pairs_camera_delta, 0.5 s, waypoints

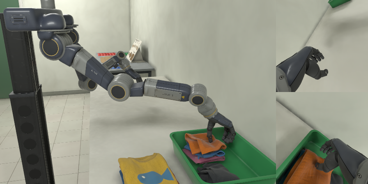R 335 196 987, 1 95 31, 98 -6 18, 46, tips 16 15 124, 21 75 126, 4 76 126, -12 76 122, -28 77 109. L -27 -23 1610, 2 95 31, -90 -12 42, 40, tips 15 -20 124, 21 -75 126, 4 -75 125, -12 -74 122, -28 -77 109. Base. Camera 1377, -1 -95 -31

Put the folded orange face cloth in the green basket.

R: position x=-3 y=-16 z=-7 rotation rx=-0.3 ry=-0.1 rz=+0.3 grip=-4 thumb thumb_x=+0 thumb_y=+3 thumb_z=+1 index index_x=+0 index_y=+0 index_z=+0 middle middle_x=+0 middle_y=+0 middle_z=+0 ring ring_x=+0 ring_y=+0 ring_z=-1 little little_x=+1 little_y=-1 little_z=+0 | L: position x=+0 y=+0 z=+0 rotation rx=-0.1 ry=+0.0 rz=+0.0 thumb thumb_x=+0 thumb_y=+0 thumb_z=+0 index index_x=+0 index_y=+0 index_z=+0 middle middle_x=+0 middle_y=+0 middle_z=+0 ring ring_x=+0 ring_y=+0 ring_z=+0 little little_x=+0 little_y=+0 little_z=+0 | base forward=+0 left=+0 turn_left=+0.0
